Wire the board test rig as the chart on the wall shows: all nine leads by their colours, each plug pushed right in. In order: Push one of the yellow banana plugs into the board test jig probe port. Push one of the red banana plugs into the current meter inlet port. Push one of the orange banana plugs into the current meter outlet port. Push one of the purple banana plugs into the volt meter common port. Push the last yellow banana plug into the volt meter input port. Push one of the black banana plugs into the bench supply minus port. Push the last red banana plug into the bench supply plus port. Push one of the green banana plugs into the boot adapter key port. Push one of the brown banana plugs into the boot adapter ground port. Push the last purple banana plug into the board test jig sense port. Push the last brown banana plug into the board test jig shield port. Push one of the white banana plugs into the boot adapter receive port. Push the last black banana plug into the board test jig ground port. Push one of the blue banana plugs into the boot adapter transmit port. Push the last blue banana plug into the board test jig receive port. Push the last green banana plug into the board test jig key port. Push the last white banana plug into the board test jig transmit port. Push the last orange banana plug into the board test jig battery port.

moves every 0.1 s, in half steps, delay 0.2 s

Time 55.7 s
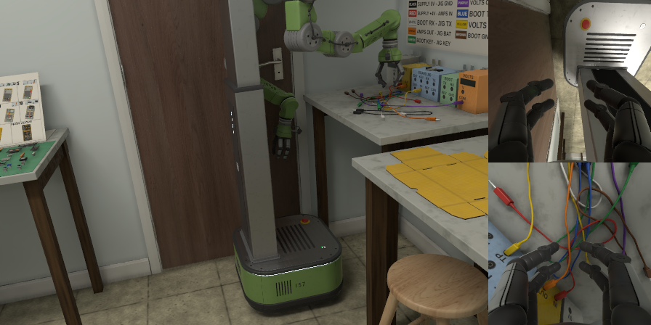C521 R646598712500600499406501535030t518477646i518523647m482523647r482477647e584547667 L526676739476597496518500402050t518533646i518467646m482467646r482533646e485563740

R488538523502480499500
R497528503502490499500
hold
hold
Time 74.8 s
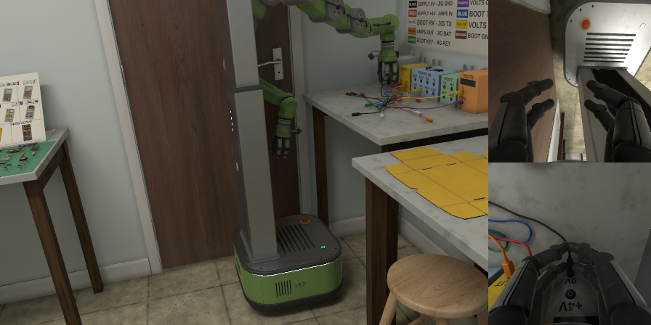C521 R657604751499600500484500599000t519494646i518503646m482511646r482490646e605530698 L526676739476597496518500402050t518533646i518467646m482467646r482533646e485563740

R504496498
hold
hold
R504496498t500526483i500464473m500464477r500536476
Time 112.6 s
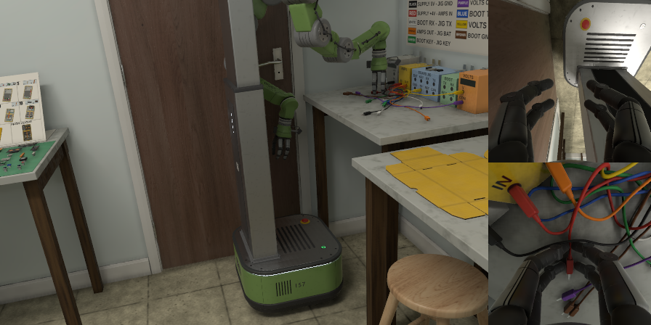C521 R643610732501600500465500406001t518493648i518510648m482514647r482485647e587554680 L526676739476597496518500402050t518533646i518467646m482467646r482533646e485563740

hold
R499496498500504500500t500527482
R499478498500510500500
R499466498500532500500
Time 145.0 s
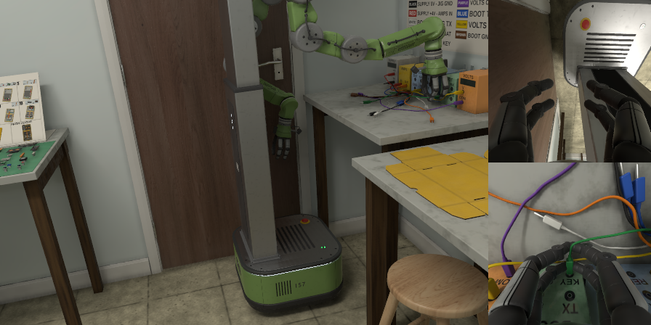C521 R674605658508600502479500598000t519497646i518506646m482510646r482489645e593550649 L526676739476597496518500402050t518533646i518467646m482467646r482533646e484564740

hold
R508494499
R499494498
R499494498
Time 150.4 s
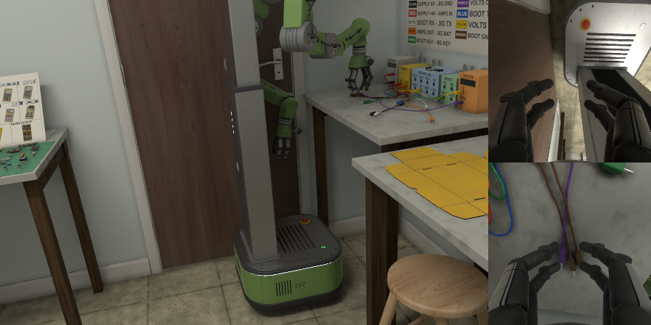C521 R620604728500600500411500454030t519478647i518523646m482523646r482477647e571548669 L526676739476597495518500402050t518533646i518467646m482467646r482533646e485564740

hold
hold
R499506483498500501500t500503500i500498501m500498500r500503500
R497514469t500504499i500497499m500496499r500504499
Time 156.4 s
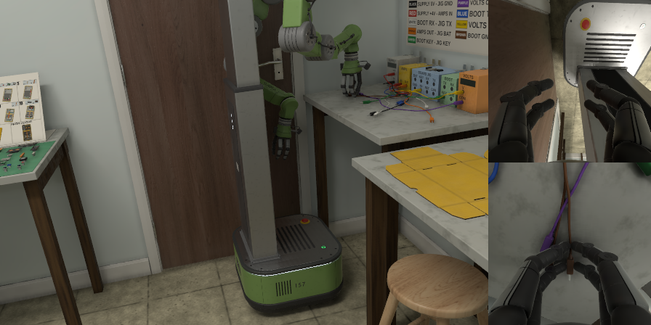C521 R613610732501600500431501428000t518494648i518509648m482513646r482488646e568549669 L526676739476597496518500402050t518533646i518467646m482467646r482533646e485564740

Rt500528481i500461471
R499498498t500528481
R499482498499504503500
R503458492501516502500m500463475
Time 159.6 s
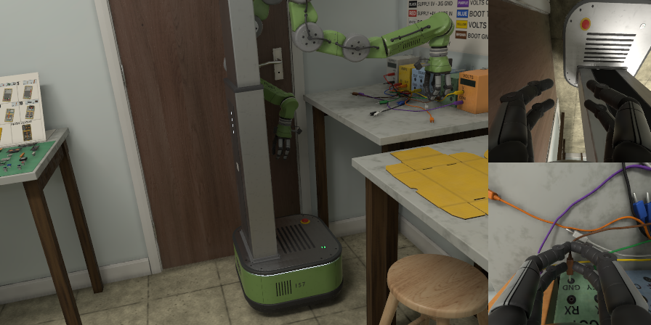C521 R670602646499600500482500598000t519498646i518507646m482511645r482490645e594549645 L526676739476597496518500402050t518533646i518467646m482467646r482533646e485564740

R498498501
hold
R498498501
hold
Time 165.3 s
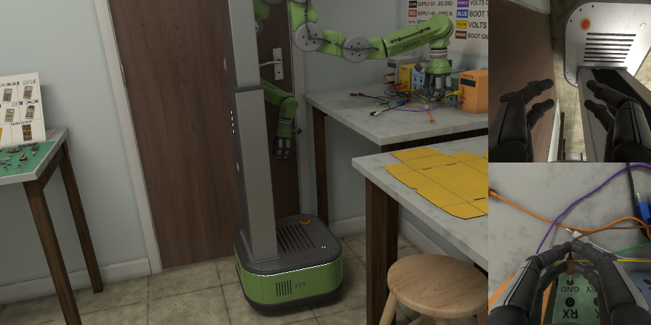C521 R670603646500600500479500598000t519498646i518507646m482511645r482490645e594550645 L526676739476597496518500402050t518533646i518467646m482467646r482533646e485564740

hold
R500502500
R505504502
R508506503
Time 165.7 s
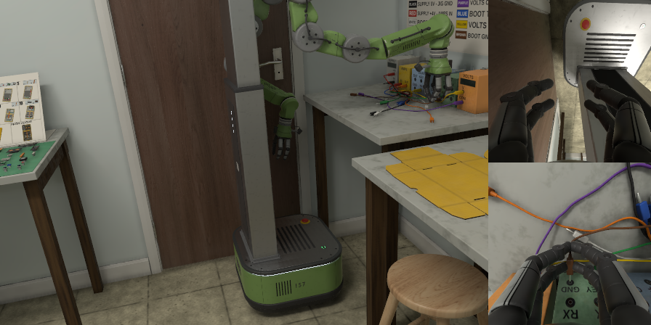C521 R670603646500600500479500598000t519498646i518507646m482511645r482490645e594549645 L526676739476597496518500402050t518533646i518467646m482467646r482533646e485564740

R510504502
R510504502
R512502502
R512500502
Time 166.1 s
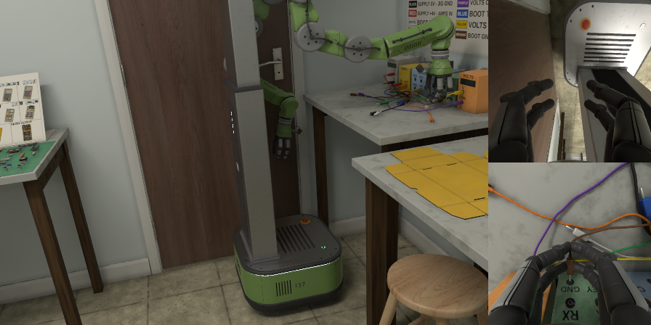C521 R672604647500600500479500598000t519498646i518507646m482511645r482490645e596549645 L526676739476597496518500402050t518533646i518467646m482467646r482533646e485564740

R510498502
R507496501
hold
hold
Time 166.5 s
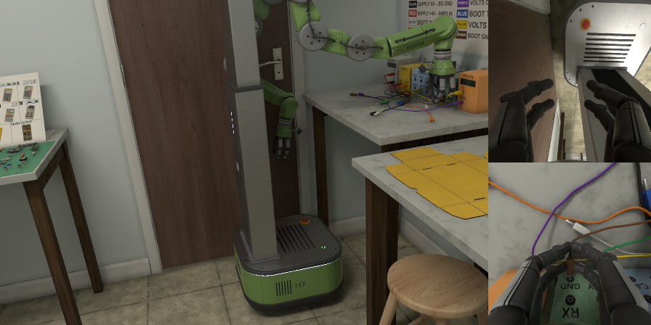C521 R674605647499600500479500598000t519498646i518507646m482511645r482490645e598548645 L526676739476597496518500402050t518533646i518467646m482467646r482533646e485564740

R509496500
R517496504
R524494505
R526496504
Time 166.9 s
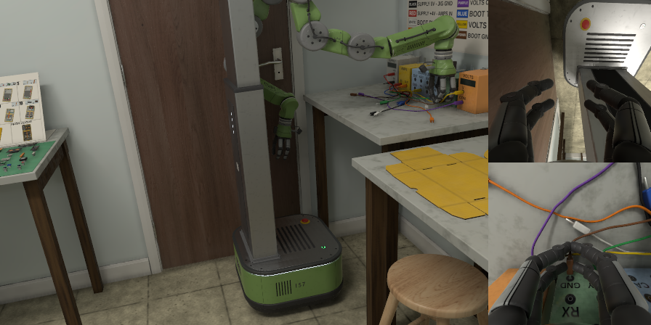C521 R675605647499600500479500598000t519498646i518507646m482511645r482490645e599548645 L526676739476597496518500402050t518533646i518467646m482467646r482533646e485564740

R528494503
R528496503r500537475
hold
hold
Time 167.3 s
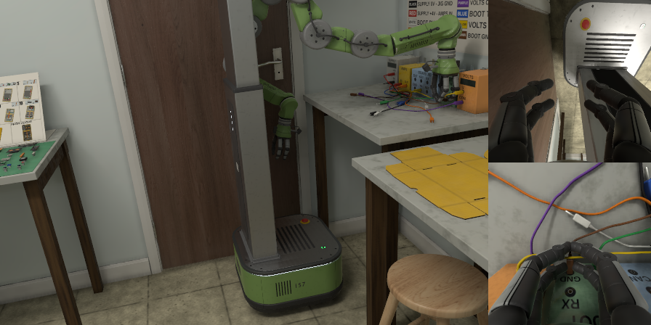C521 R678604648499600500479500598000t519498646i518507646m482511645r482490645e603546646 L526676739476597496518500402050t518533646i518467646m482467646r482533646e484564740

R512496502e498492501 Le498500501
R504496498
R502496499
hold
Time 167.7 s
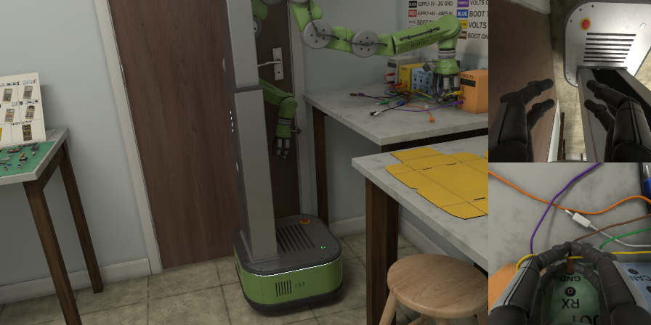C521 R678604648499600500480500598000t519498646i518507646m482511645r482490645e603546646 L526676739476597496518500402050t518533646i518467646m482467646r482533646e484564740

hold
hold
Rt500525484i500464475m500466479r500534479
R501494502t500508493i500483489m500483491r500517491
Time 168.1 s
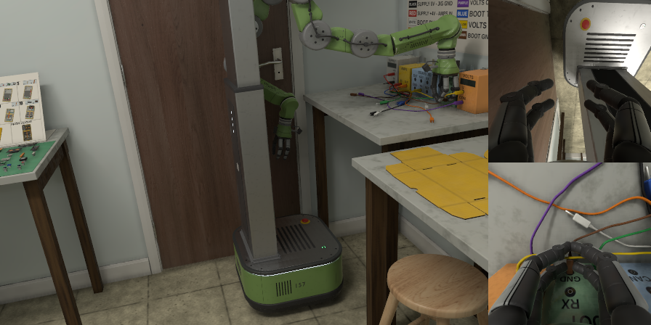C521 R678604648499600500479500598000t519498646i518507646m482511645r482490645e602546646 L526676739476597496518500402050t518533646i518467646m482467646r482533646e485564740

R495476504t500487499i500507498m500504499r500496499
R489458514499494498500t500481500i500516500m500512501r500488501
R468458542501476497500t500483502i500518502m500514502r500488501
R445478570500458500500t500490501i500512502m500510502r500490502
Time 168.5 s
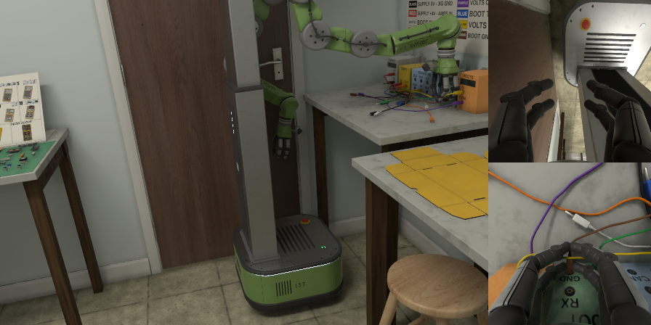C521 R677603648499600500479500598000t519494645i518506645m482511645r482487646e601546646 L526676739476597496518500402050t518533646i518467646m482467646r482533646e484564740

R437492586501448502500m500503501r500496501
R436500593501446502500
R437502595501446502500
R438502592500446500500r500501500
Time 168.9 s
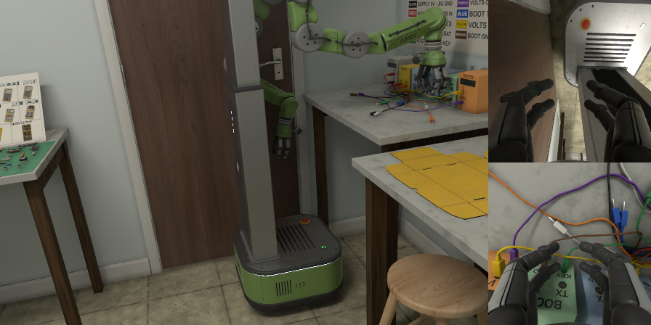C521 R669597660501600500455500589030t519477646i518523646m482523647r482477647e593546650 L526676739476597496518500402050t518533646i518467646m482467646r482533646e484564740

R438502592501446502500
R436504593501446502500
R438502592501446502500
R437502591501446502500
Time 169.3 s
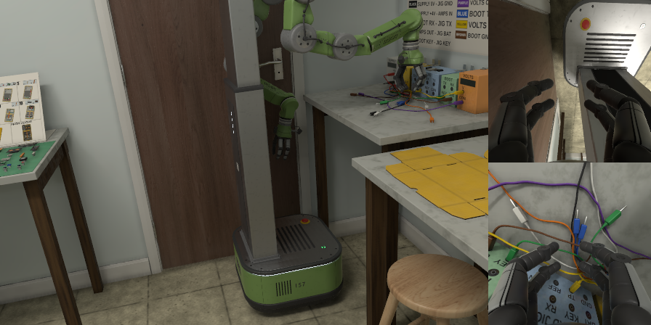C521 R656598680500600500424501565031t519477646i518523646m482523647r482477647e584548656 L526676739476597496518500402050t518533646i518467646m482467646r482533646e484564740

R439500590501446502500e475494524
R440502592500446500500e478490525 Le503498501
R440502592503446501500
R437502591503446501500
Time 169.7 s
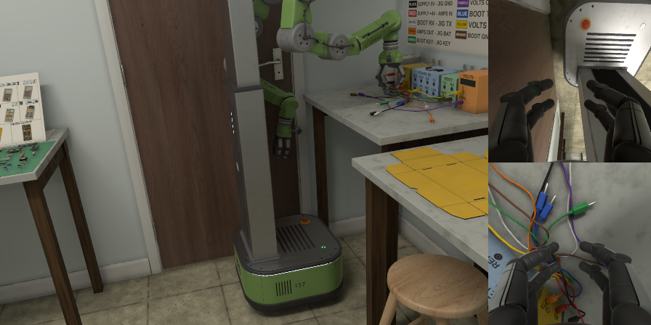C521 R643598700500600499405500530031t519477646i518523646m482523647r482477647e578548661 L526676739476597496518500402050t518533646i518467646m482467646r482533646e485564740

R441502589503448501500
R446510580501450502500
R462522554500458500500
R481530526502470499500
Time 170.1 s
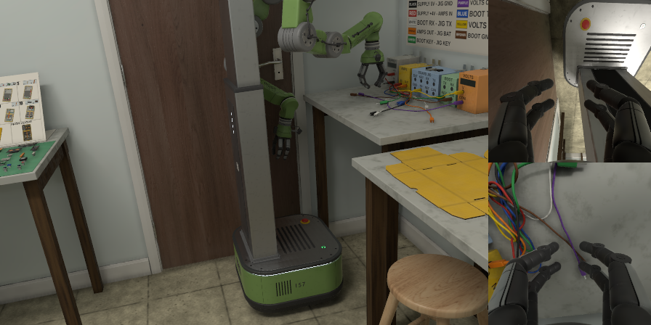C521 R630599719500600499400500491031t519477646i518523646m482523647r482477647e574546667 L526676739476597496518500402050t518533646i518467646m482467646r482533646e485564740

R494520507
R498506501503496501500
hold
hold
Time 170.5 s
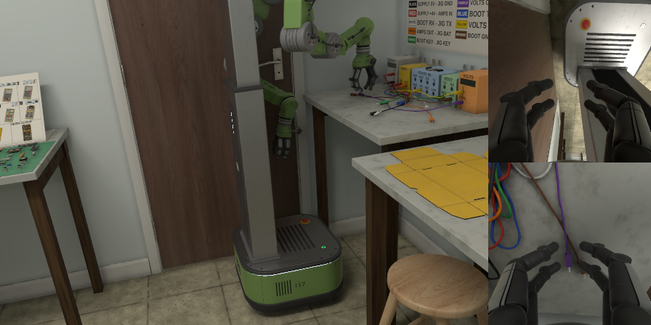C521 R624604727500600499405500469031t519477646i518523646m482523647r482477647e573548671 L526676739476597496518500402050t518533646i518467646m482467646r482533646e485564740

R498504516487498495500t500502500i500498500m500496500r500503500
R496506532471496489500t500504500i500495500m500495500r500505500
R496506541464494487500t500504500r500504500
R495506539467494488500t500503499i500495498m500494498r500505498
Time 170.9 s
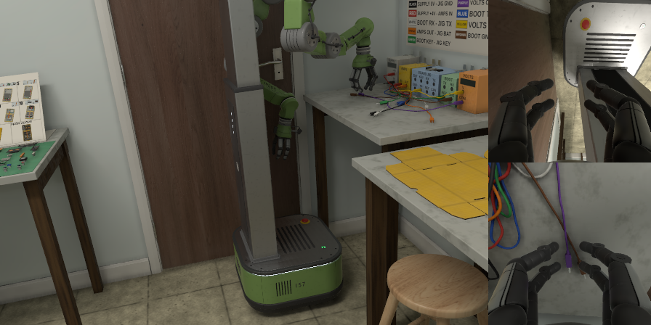C521 R624604728501600496405500468030t519477646i518523646m482522647r482478647e574547672 L526676739476597496518500402050t518533646i518467646m482467646r482533646e485564740

R495510524479496492500t500510497i500485495m500484494r500516494
R496514506t500502500i500497500m500497499r500503499
R498514496t500505499i500492498m500493498r500508498
R500510496t500496502i500507503m500509503r500492503
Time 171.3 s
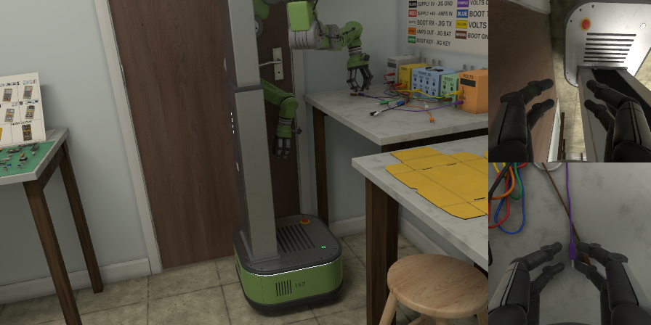C521 R624606736509596474406499465015t519484645i518514645m482513645r482486645e577541687 L526676739476597495518500402050t518533646i518467646m482467646r482533646e485564740

R507506497
R511502495502500499500
R513502485511500504500m500504501
R512502473521500508500
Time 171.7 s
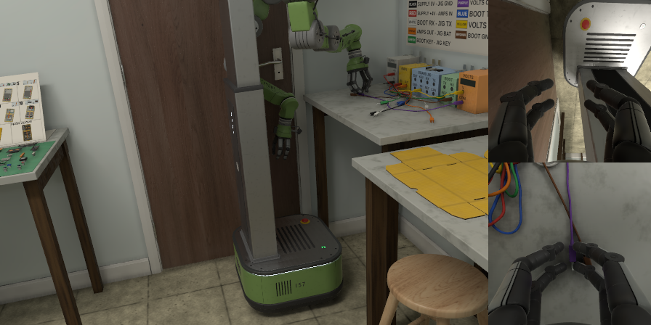C521 R624609735509596474407500464015t519484646i518515646m482515646r482486646e577543687 L526676739476597496518500402050t518533646i518467646m482467646r482533646e485564740

R508504464533500512500
R506504465539500514500r500499501
R503502477528500510500
hold
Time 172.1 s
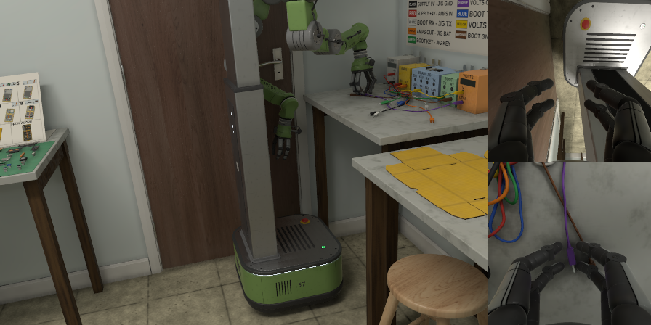C521 R627609731504599488407500464019t519482647i518517647m482518646r482483646e576547678 L526676739476597495518500402050t518533646i518467646m482467646r482533646e485564740

hold
hold
R500500500i500501500
hold
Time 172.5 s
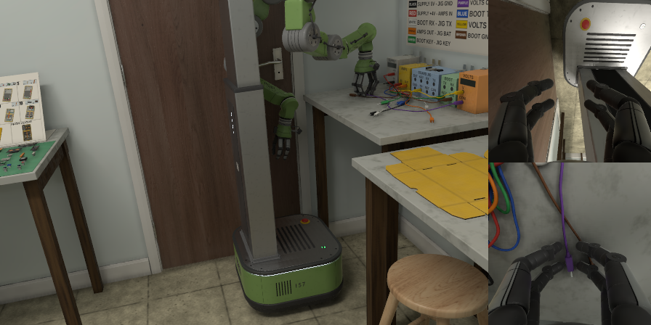C521 R627610729500600500407500464019t519482647i518517647m482518647r482482647e575550672 L526676739476597496518500402050t518533646i518467646m482467646r482533646e485564740

hold
R500500496t500501500r500502500
R503500488t500505500i500495500m500495500r500506500
R505500482
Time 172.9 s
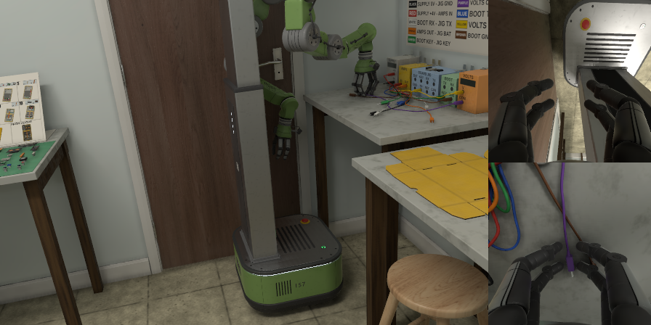C521 R627610729500600500407500464020t519482647i518518647m482518647r482482647e575549672 L526676739476597496518500402050t518533646i518467646m482467646r482533646e485564740

R502502488t500505500i500495500m500495500r500506499
R498502501t500505500i500495500m500495500r500506499
Rt500505500i500495500m500495500r500503500
R499502503t500505500i500495500m500500499r500501500
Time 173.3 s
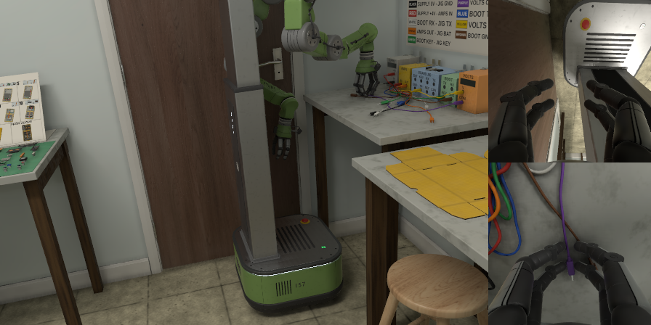C521 R628610727500600500407500464011t519487647i518514647m482514647r482487647e575550671 L526676739476597496518500402050t518533646i518467646m482467646r482533646e485564740

R500504500t500505500i500495500m500500499
Rt500505500i500495500
Rt500506500i500494500
Rt500506499i500493499
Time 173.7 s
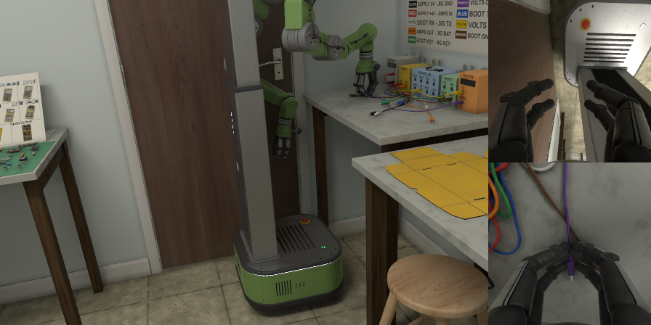C521 R628610728500600500407500464000t519493647i518509647m482515647r482489647e575550671 L526676739476597496518500402050t518533646i518467646m482467646r482533646e485564740

Ri500492499m500499500
Rt500510495i500487494m500490496r500511495
Rt500521488i500472483m500474487r500526486
Rt500530480i500460470m500462476r500538474
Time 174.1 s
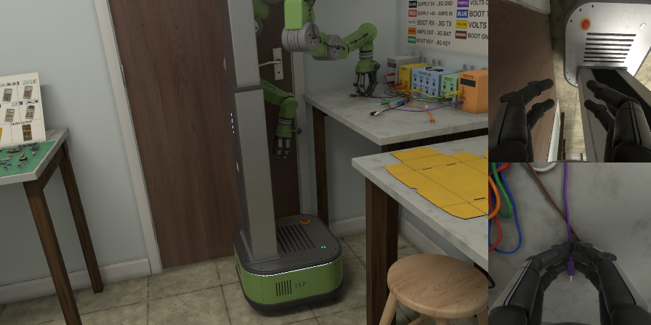C521 R628610728500600500407500464000t519495648i518508648m482515647r482488647e575550672 L526676739476597496518500402050t518533646i518467646m482467646r482533646e485564740

Rt500531479i500458468m500460474r500540472
hold
Ri500459469
R499492498500502500500r500539473
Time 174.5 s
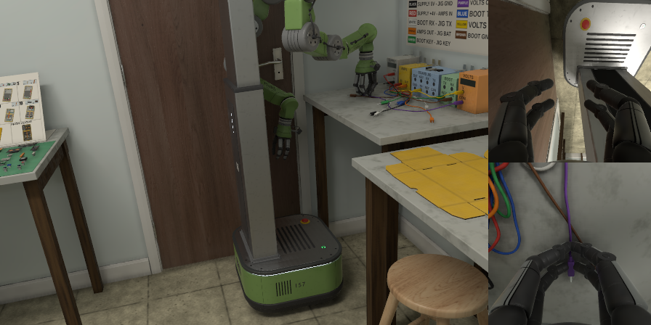C521 R628610728500600500407500464000t519498646i518506647m482512646r482491646e575550672 L526676739476597496518500402050t518533646i518467646m482467646r482533646e485564740

R499474498500508500500
R507454486500528500500
R520442465501558502500
R535450441501582502500
